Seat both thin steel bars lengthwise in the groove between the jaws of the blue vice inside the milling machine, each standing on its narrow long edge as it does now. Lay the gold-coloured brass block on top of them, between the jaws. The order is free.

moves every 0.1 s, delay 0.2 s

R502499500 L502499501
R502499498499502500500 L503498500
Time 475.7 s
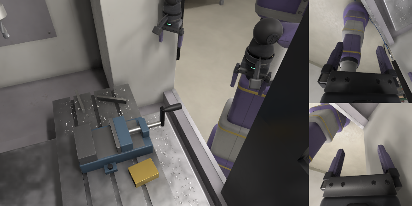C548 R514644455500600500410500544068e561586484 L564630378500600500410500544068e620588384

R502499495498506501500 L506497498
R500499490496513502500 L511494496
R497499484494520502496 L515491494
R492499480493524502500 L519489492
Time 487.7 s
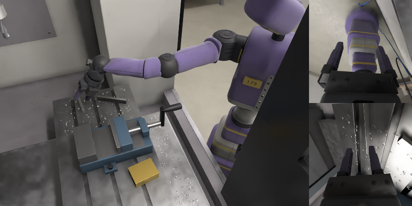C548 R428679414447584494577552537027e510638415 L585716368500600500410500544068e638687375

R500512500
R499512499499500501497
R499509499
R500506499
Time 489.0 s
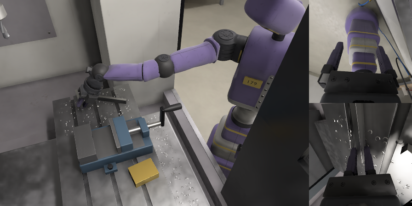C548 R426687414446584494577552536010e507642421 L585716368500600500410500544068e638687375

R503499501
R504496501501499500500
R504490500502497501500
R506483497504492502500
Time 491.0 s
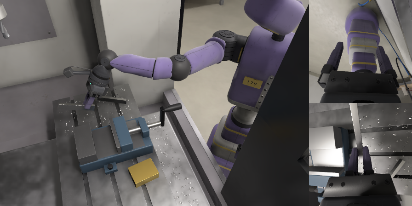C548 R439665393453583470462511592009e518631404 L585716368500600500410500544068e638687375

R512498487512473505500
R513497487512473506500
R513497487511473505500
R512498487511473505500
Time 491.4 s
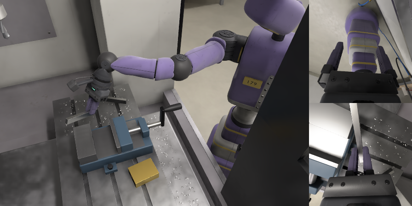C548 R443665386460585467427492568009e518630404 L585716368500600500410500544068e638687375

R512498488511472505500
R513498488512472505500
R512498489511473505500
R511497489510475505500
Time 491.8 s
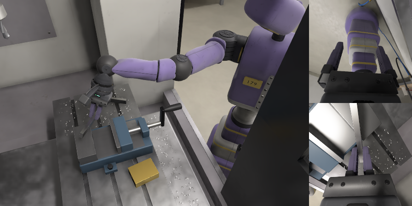C548 R448664379469589468406475523009e518630404 L585716368500600500410500544068e638687375

R511496490509477505500
R509496493507482504500
R507497496504489502500
R505498500502495501500
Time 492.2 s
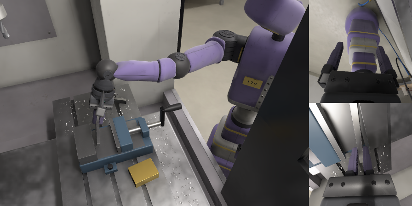C548 R452663373474593472407468480009e517629406 L585716368500600500410500544068e638687375

R504498502
hold
hold
hold
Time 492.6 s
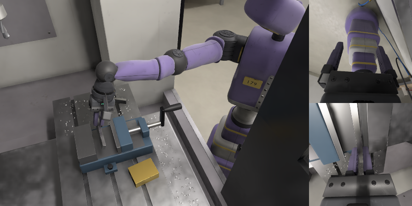C548 R452663372475593474411468469009e515628408 L585716368500600500410500544068e638687375

hold
R504504502
R504509502
R503514502500501500500
R503517502
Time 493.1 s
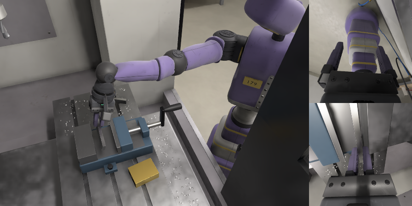C548 R452665372475593474411468469009e515629408 L585716368500600500410500544068e638687375

R503516502500501501500
R504513502
R504508502
R503504502
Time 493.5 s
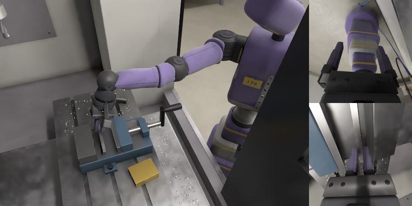C548 R452672372475593475410467470009e516633406 L585716368500600500410500544068e638687375

hold
hold
hold
hold
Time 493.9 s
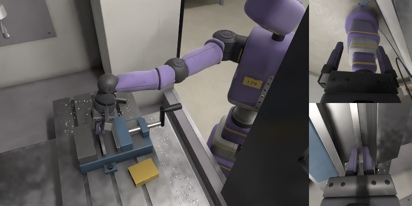C548 R452674372474593475410467470009e516635406 L585716368500600500410500544068e638687375

R504499502500499500514
R504498502
hold
R504497502
R505494502
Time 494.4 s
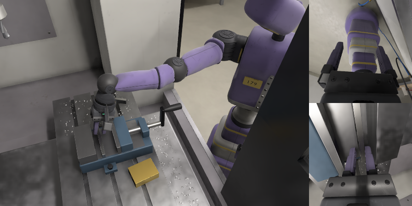C548 R452674372475593475411468469018e515634407 L585716368500600500410500544068e638687375

R506489503500500500503
R510482504
R514477506500500500503e515489484
R515478506
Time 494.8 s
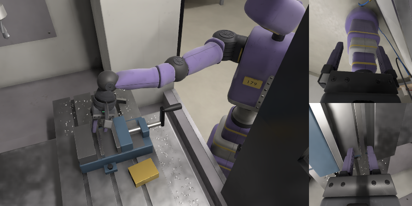C548 R452670372475593475411468469026e516633406 L585716368500600500410500544068e638687375

R514483505
R509490504
hold
hold
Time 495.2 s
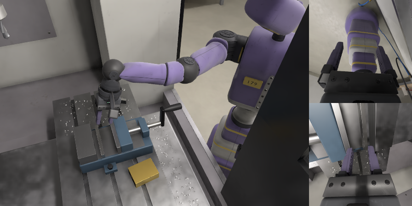C548 R457662373475593474411467469029e523629399 L585716368500600500410500544068e638687375

hold
hold
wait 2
R505498502
hold
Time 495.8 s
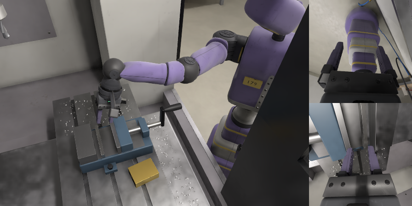C548 R457662374475593475410468469029e523629399 L585716368500600500410500544068e638687375

hold
hold
hold
R503500505500504500500
R504500509499509499500
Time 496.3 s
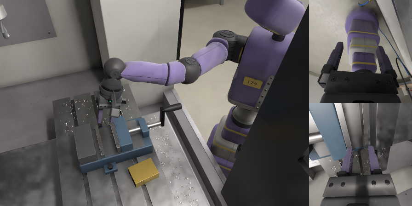C548 R458662374475593475410468469029e524629398 L585716368500600500410500544068e638687375

R505500514498516498500
R506501518497522497500
R506502521497526496500
R506502523497528496500
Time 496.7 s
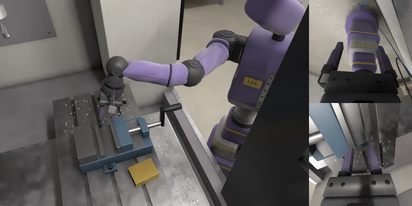C548 R459662377473593477407469483029e526629396 L585716368500600500410500544068e638687375

R506502523496528496500
R506502523496528496500
R507502523497529496500
R507502523497529496500
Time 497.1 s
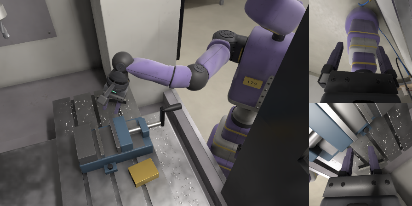C548 R461663386470594483406475524029e530631394 L585716368500600500410500544068e637687375

R507505523497528496500e501501499
R506507523497528496503
R506510523497529496500
R507513523496529495500
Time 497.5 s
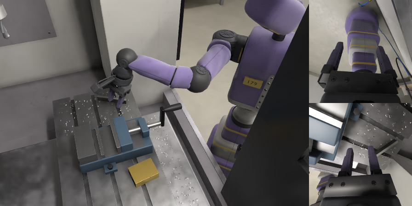C548 R463665396470595491424482563029e531632393 L585716368500600500410500544068e638687375

R507513523496528495500
R507513523497528496500
R507514523497528496500
R507513522497527496500
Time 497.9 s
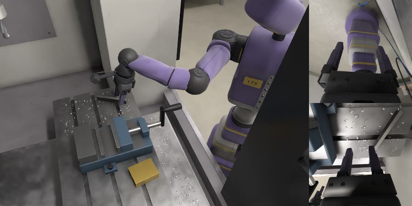C548 R465671406474597497458491590032e530635393 L585716368500600500410500544068e638687375

R507512521497526496500
R507511519497524497500
R505508514498518498500
R504505509499511498500
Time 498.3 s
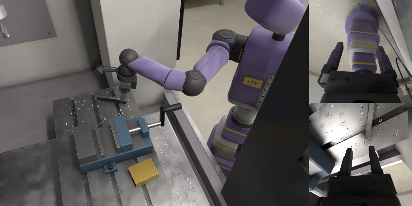C548 R468678417481598502503498600032e528638394 L585716368500600500410500544068e638687375

R503502505499505499500
hold
hold
hold
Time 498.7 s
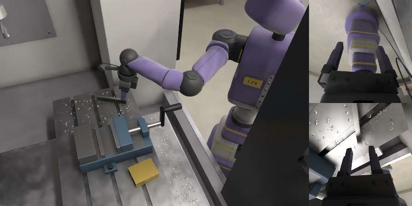C548 R469680420483599503518500598032e527639395 L585716368500600500410500544068e638687375

hold
hold
R500499500
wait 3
R502504500500500500497e501500499
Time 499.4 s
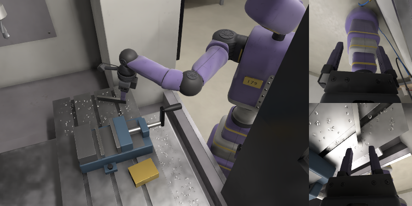C548 R468680420483599503518500598032e527639395 L585716368500600500410500544068e638687375

R502510500500501500495
R501513500
R501515500
R502512501
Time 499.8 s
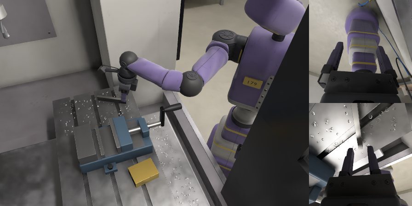C548 R468682420483599503518500598027e527640395 L585716368500600500410500544068e637688375

R502508501
hold
hold
hold
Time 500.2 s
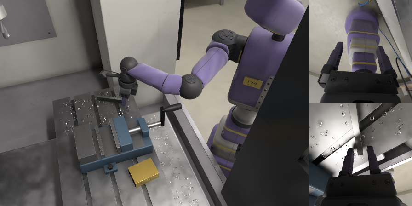C548 R468688420483599503519500598027e527643395 L585716368500600500410500544068e637688375

R502499500500500501472
hold
hold
R501499501
hold
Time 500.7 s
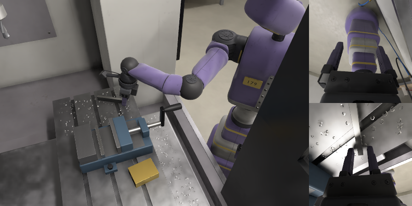C548 R468688420483598503519500598026e528643395 L585716368500600500410500544068e637688375

hold
R501497501
R501493501
R501485499
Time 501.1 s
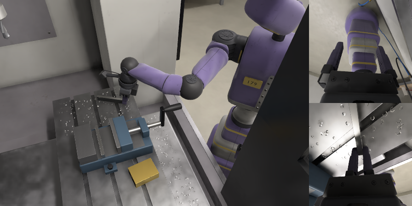C548 R468688420483598503518500598009e528643395 L585716368500600500410500544068e637688375

R501477497
R500475496
R499480497
R500487498
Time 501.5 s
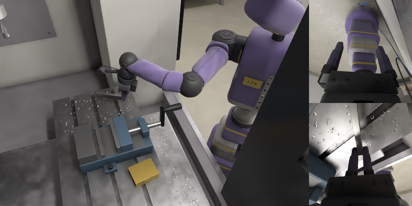C548 R468681419483598503519500598009e527640395 L585716368500600500410500544068e638688375

hold
hold
hold
R500496499500495501500
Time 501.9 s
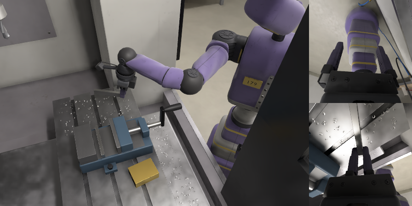C548 R467677418483598503519500598009e527637395 L585716368500600500410500544068e638688375

R499493497501490501500
R498490493501484502500
R497487490501478502500
R497485488502475503500
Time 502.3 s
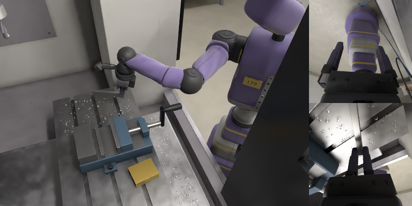C548 R467675417482598502508499600009e527637395 L585716368500600500410500544068e638688375

R496484488502473503500e499491501
R496484487502472503500e498488502
R496484488502472503500
R496486487502472503500
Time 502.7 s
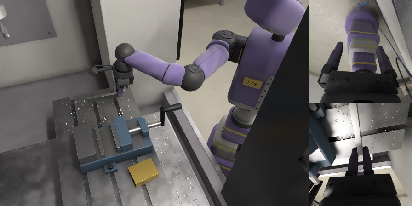C548 R465670412479598498473497596009e527633395 L585716368500600500410500544068e638688375

R496489486502472503500
R495492484502472503500
R495495483501472503500
R495496483501472503500
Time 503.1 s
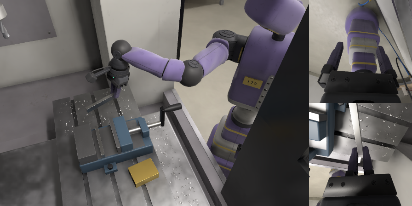C548 R462664404478597491431491572009e526630397 L585716368500600500410500544068e638687375

R495497483501472503500
R495497483502472503500
R496497482501472503500
R496498482501472503500
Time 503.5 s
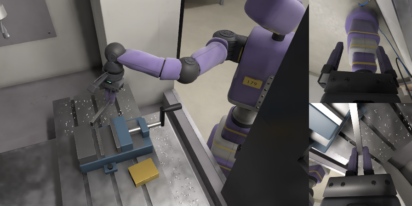C548 R458663396481597485407487535009e523629399 L585716368500600500410500544068e638687375

R496498483501472503500
R496498484501473503500
R497498486501476503500
R498498490500483502500
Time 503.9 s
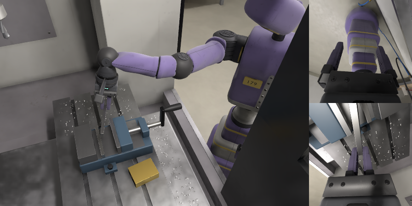C548 R456663388485597480402483492009e519628404 L585716368500600500410500544068e638687375

R500497494500489501500
R502498498499495501500
hold
hold
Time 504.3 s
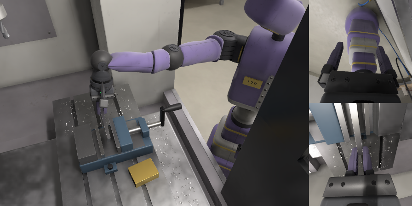C548 R454663384488597479407481469009e512627413 L585716368500600500410500544068e638687375

hold
hold
hold
R504504502
R505510503
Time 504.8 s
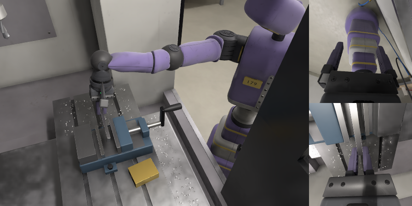C548 R453663383487597478407481468009e512627412 L585716368500600500410500544068e638687375

R505516503500500499500
R505519502
R505518502500500500500
R505515502
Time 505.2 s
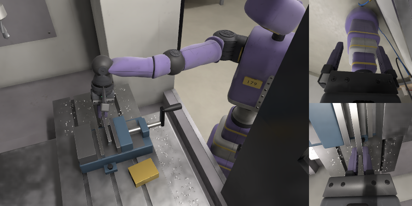C548 R454669384488597478407482468009e513630410 L585716368500600500410500544068e638687375

R505509502
R504504502
hold
hold
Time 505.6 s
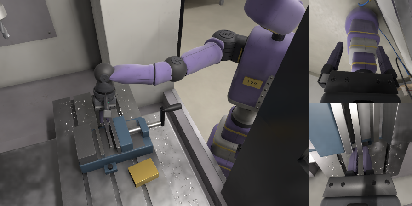C548 R454675384488597478407481468009e515634407 L585716368500600500410500544068e638687375

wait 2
R504498502
R505498502
R505499502e501497499
hold
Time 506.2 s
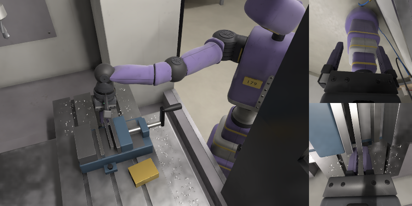C548 R454675384488597478407481468009e515634407 L585716368500600500410500544068e638687375

hold
hold
R503498501500500501515
R502498501500500501512
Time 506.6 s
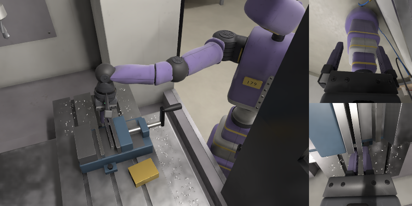C548 R455675384488597478407481468009e516633406 L585716368500600500410500544068e638688375

R501499504
R500499509
R500500511500500499500
R501501511500500499493
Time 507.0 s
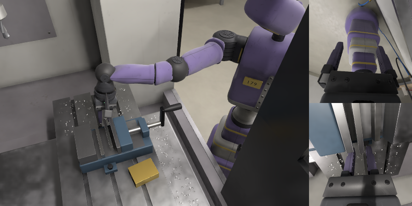C548 R454675385487597479407481468021e516633406 L585716368500600500410500544068e638688375

R505502507501500496500
R509503502503500494500
R510502497502500495500
R510501493501500497500
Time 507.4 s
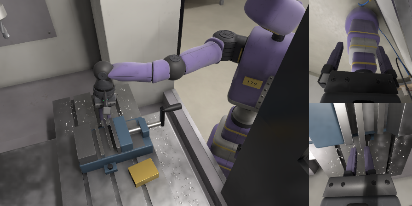C548 R454676388492598480406486468014e514634408 L585716368500600500410500544068e638688375

R508499494
R507495498500500500507
R510487505
R513480512500500500515
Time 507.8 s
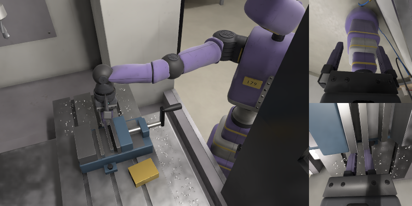C548 R457677386496598482406490468014e513634410 L585716368500600500410500544068e638688375

R514478511
R514481508500500500500
R509489504
R504496502
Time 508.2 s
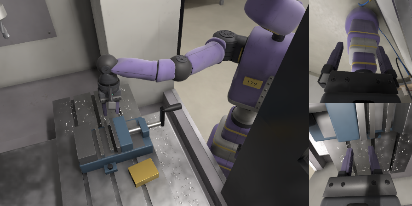C548 R460670389495598481406490468030e518631404 L585716368500600500410500544068e638688375

hold
hold
hold
hold
hold
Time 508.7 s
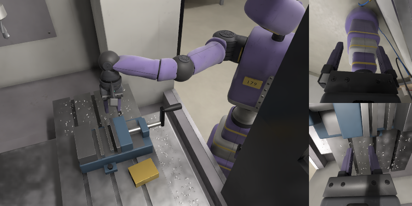C548 R462667389496598481406490468030e520630402 L585716368500600500410500544068e637688375

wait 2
R497503499498500501497
R491506497495500503494
R485510496493499504500
R481513494492499505492
R481514493491499505500
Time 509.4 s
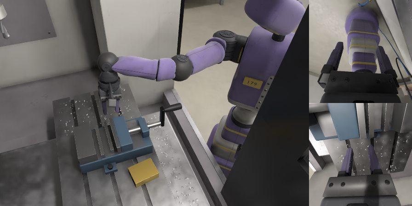C548 R460669389494597478406487468029e518630404 L585716368500600500410500544068e637688375

R486511492492499504500
R494506491495500503500
R501503490
R505501492
